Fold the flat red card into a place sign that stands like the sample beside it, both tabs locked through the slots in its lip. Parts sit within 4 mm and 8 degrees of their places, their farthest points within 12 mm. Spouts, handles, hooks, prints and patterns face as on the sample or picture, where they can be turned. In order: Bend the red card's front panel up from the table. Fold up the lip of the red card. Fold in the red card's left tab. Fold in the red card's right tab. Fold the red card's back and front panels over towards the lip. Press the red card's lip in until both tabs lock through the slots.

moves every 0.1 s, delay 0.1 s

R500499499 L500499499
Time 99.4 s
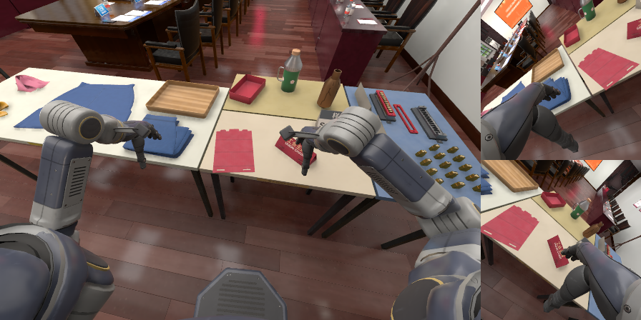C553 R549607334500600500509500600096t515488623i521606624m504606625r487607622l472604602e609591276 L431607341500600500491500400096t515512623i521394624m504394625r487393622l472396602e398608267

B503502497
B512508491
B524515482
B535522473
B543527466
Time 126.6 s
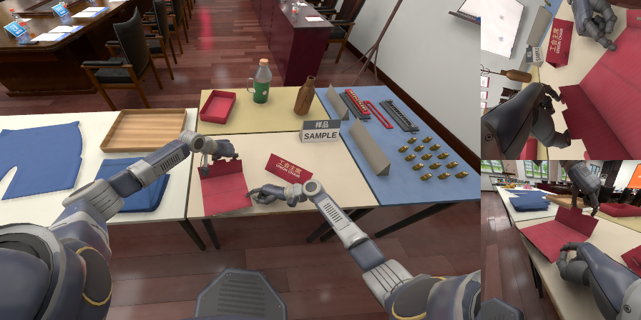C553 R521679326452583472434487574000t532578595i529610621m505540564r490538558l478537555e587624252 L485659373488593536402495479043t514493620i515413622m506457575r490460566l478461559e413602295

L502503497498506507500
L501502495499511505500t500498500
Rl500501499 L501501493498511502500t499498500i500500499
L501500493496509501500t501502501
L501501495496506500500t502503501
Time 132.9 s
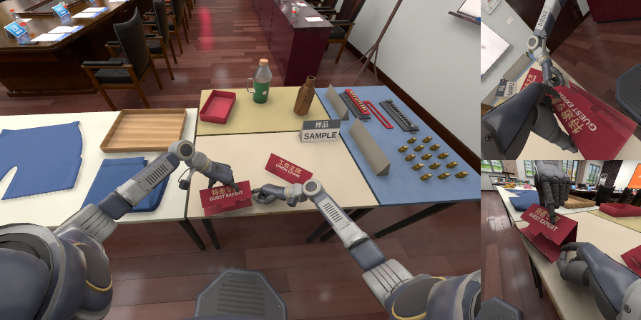C553 R521679326453583472434488574000t532578595i529610621m505540564r490538558l478538555e587624252 L486658334505600500401505512068t515513623i516402625m506457575r490460566l478461559e409611282

Ri492484504 L502510493
L502510493500501501500
Ri492483504l500499500 L501509495500502500500
L500506497m500499500
Lt501498501
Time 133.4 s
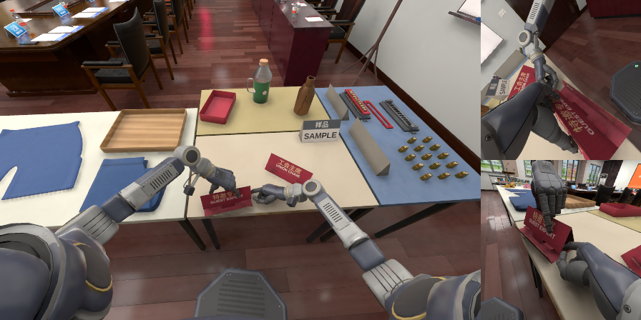C553 R521679326453584472434488574000t532578595i529610621m505540564r490538558l478538555e587624252 L487662331501600500401501513068t514513623i515404626m506457574r490460566l478461559e410612282

Lt502498501i500501500
Ri492483505 Lt502497501i499500500
Ri492482505l501501500
Ri492483505
L500505499t503497501
Li499500499m500500501
Li499499499
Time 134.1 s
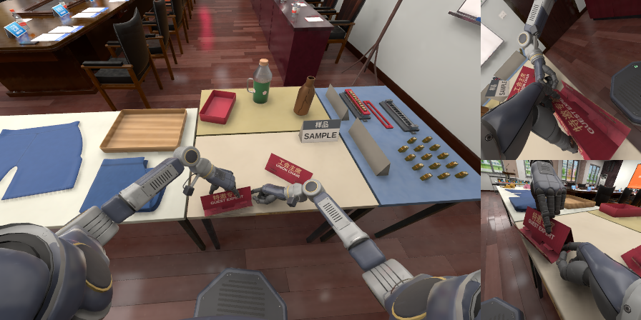C553 R521679326453583472434487574000t532578595i529610622m505540564r490538558l479538554e587624252 L487662331501600500401502513068t514513623i515403626m506456574r490460566l478461559e410612281

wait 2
Ri492483504l499500500 Lt504496501
Li500501501
Li500502501
Lt504496501
Lt504495501
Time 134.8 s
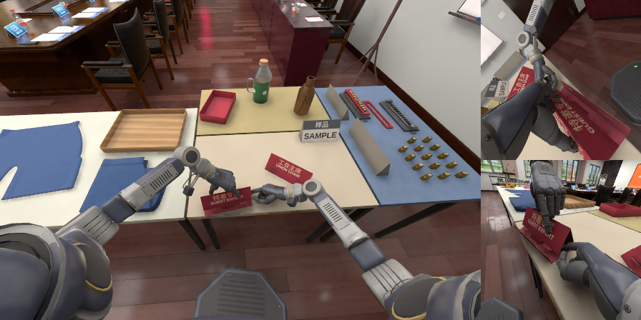C553 R521679326453583472434487574000t532578595i529610621m505540564r490538558l478538554e587624252 L487663331501600500401501514068t515513622i516403626m506456574r490460566l478461559e410612281

Lt504494501
Lt504496501i499501500
Rl501500501
Li499501500
hold
Lm499500501
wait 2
Lm500500501
Li498501500
hold
Lt504497500
hold
Ri492483503l500499500 Lm501500500
Lt506497501
Rl499500500 Lt505497501
hold
Ri492483504
L500505499
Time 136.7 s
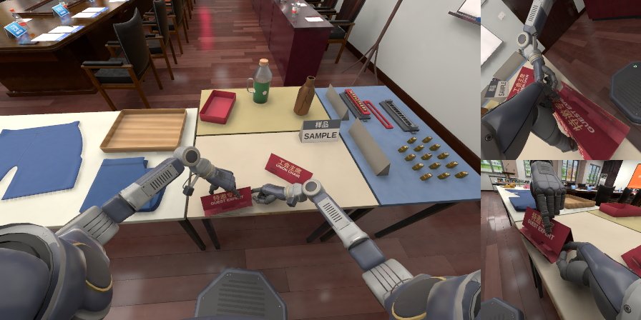C553 R521679326453583472434488574000t532578595i529610621m505540564r490538558l478537554e587624252 L487663331501600500401501514066t515510623i515402626m507456574r490460566l478461559e410612281

R499507497497502495500i492483505 L501506497499502499500m500501500
R497503497497504495500l501500500 L501506495499505497500t506498501
R496496497e505496502 L501505495499507496500
R496490497 L500504496498507496500m499500500
R499488494i496487503 L500502497499505497500t504497500
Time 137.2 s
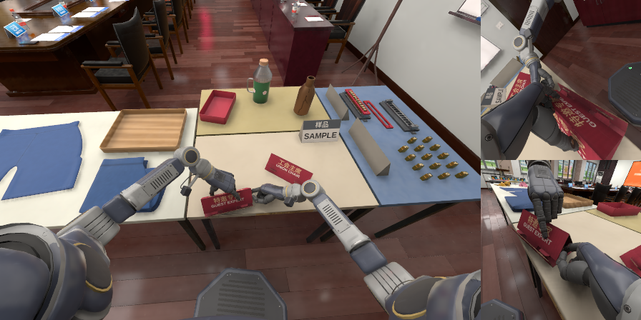C553 R520677325454584472436490576000t532578595i524601624m505540564r490538558l478537555e588624250 L488664329505600499403505523067t518511623i515402625m507457574r490460566l478461559e411612281

R502488490498500499500t501500500i498492501 L500502498499504498500t502497500
R505491488i505510498 L500502499499504498500i500502500
R509495489499499499500i507516496 L500502500500504498500
R518497493495500498500i507515496 L500502500500503499500t501498501
R526495493490500498500 Lt500498501
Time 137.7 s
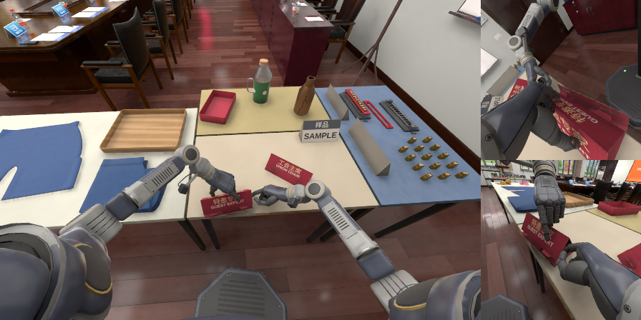C553 R523672321455584470436494576000t533578595i526605623m505540564r490538558l478537554e590624246 L488664328509600497405509531065t520509623i515402625m506457574r490460566l478461559e412612282

R526493484485500497500i501503499 Lt499498501i500502501m501499500
R519492474482500496500e517490500 Lt498498500i500503501
R506494468482500495500e513492499 Lt498500499
R495495471483500496500e507495502 Lm500500501
R485496482486499497500 Lt499501500i501502500
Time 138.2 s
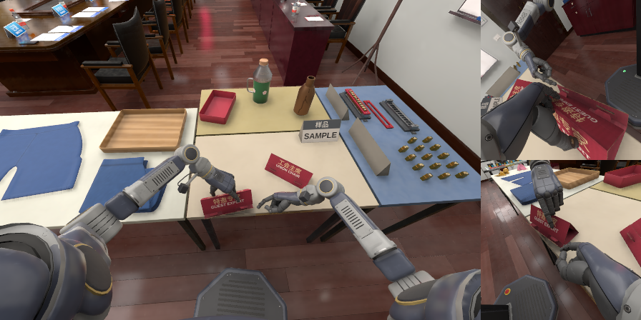C553 R532669308460574446437520575000t533578595i528609622m505540564r490538558l478537554e597619245 L487664328509600497405509531063t518508623i515404626m507456574r490460566l478461559e411612282

R480497495491499498500 Lt498502501
R484495507496500499500 Lt498502501
R490494514 Lt499503500
R494496517500500500500 Lm500500501
R496498516 Li500501501
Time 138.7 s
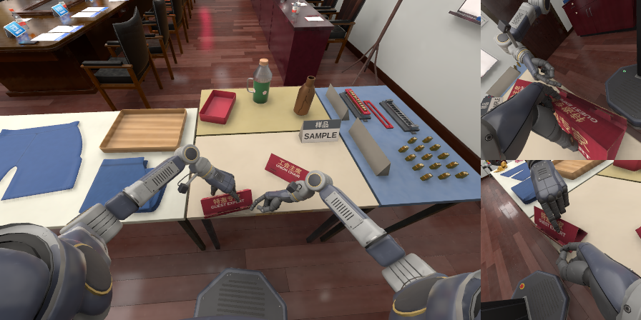C553 R524666309462568438437531571000t533578595i528609622m505540564r490538558l478537554e596618253 L488664328509600497405509531066t515512623i516405626m506456574r490460566l478461559e412612282

R497499510i500502499
hold
Ri501504498
Li499500500
Ri501504498 Li499499499
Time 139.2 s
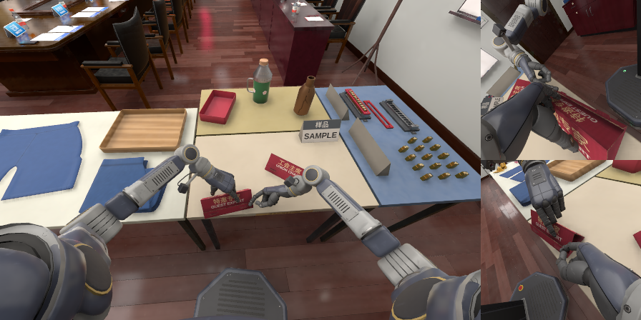C553 R523666313463568437437531571000t533578595i529608622m505540564r490538558l478537554e596617258 L488664328509600497405510531067t515512623i516405627m506457574r490460566l478461559e412612282

Ri500504499 Li499498499m499500501
Ri500505499
Li500498499
hold
Li500497500
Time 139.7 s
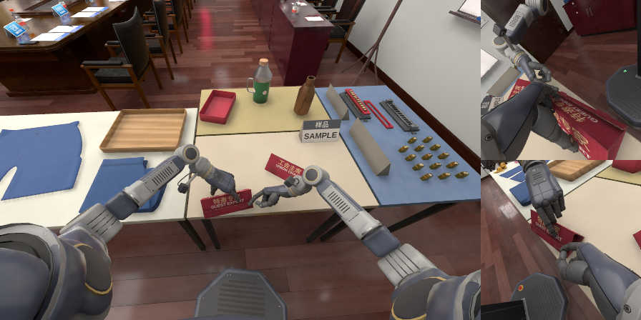C553 R523666313463568437437531571000t533578595i529610622m505540564r490538558l478537554e596617258 L487664329509600497405510531068t515512623i515403625m506457574r490460566l478461559e412612282

Ri500504498 Li500493499
R500501500 Li500494499m500500501
R501502502 Li500496499
R500503503
R499503504i500503499
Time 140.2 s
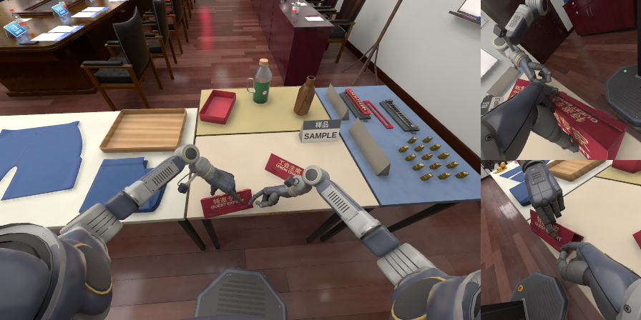C553 R524666313462568437437530571000t533578595i530610621m505540564r490538558l478537554e595617258 L487664329509600497405509531071t515512623i515395624m506457574r490460566l478461559e412612282

R499503504 Lm501499501
Ri499503499
R501498497i498502499
R503494491i498502499
R505490486i499499500
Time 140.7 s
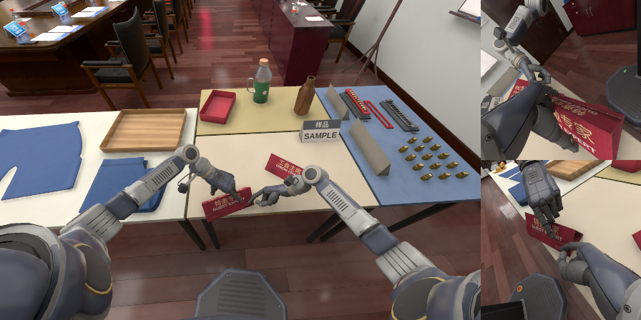C553 R524666314462569438437530571000t533578595i529613620m505540564r490538558l478537554e595617259 L488664328509600497405510531072t516512623i515395624m507456575r490460566l478461559e412612282

R508487484i500497501e509498486
R507489487
Lm499501500
hold
R499500499
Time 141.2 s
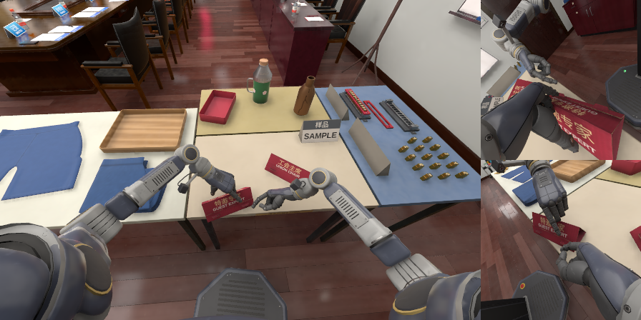C553 R526662308462569438437530572000t533578595i528610621m505540564r490538558l478537554e598617253 L488664328509600497405510531072t516512623i515395624m506456575r490460566l478461559e412612282

hold
R501498498 L499499499
R502496498 L498496500
R505491496 L498487500m500500499e496493505
R509484494 L498478500e493490506
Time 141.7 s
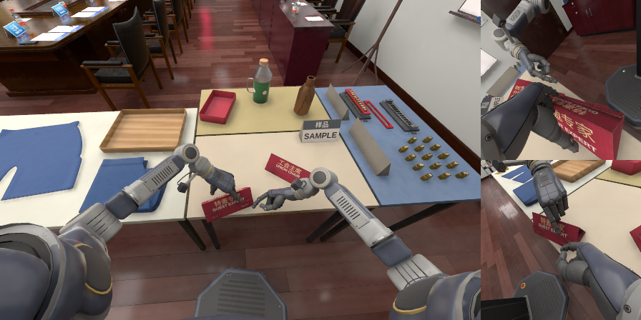C553 R527661308462568438437530571000t533578595i528610621m505540564r490538558l478537554e598617252 L487663328508600497405509531072t516512623i515395624m506457575r490460566l478461559e411612282

R513479493 L497471496
R514477493 L496467492
R514477493 L494468487
R513479493 L493472484
R510484494 L493479484
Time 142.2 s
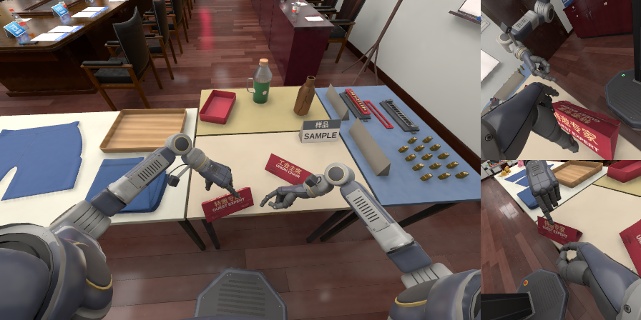C553 R534650304462569438437530572000t533578595i528610621m505540564r490538558l478537554e603614248 L485647325508600497405509531072t515512623i515395624m506457574r490460566l478461559e406608282

R506490496 L495486487
R503494498 L497492492
hold
hold
hold
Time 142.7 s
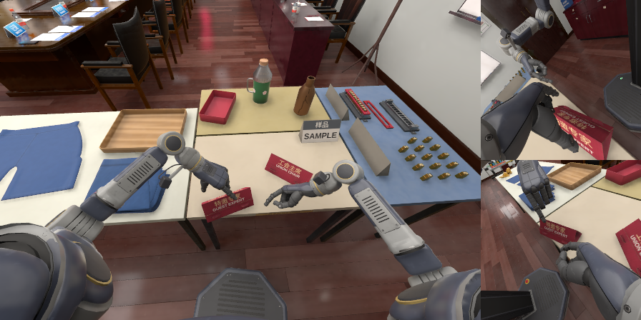C553 R537646303462569438437530572000t533578595i528610621m505540564r490538558l478537554e604613247 L483641321509600497405509531072t515512623i515395624m506457574r490460566l478461559e403607279

hold
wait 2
R499501499
hold
R500500499
hold
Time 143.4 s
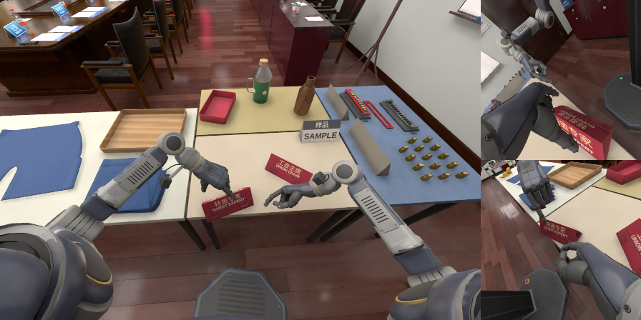C553 R536646303462568438437531571000t533578595i528610621m505540564r490538558l478537554e604613247 L483642321508600497405509531072t515512623i515395624m506457574r490460566l478461559e404607279

hold
hold
hold
hold
hold
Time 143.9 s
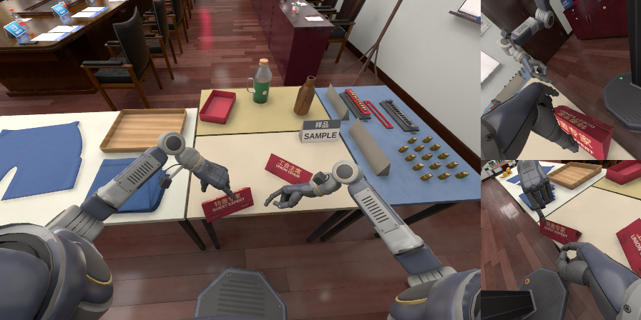C553 R536646303462568438437530571000t533578595i528610621m505540564r490538558l478537554e604613247 L483642321508600497405509531072t515512623i515395624m506457574r490460566l478461559e404607279

hold
hold
hold
hold
hold
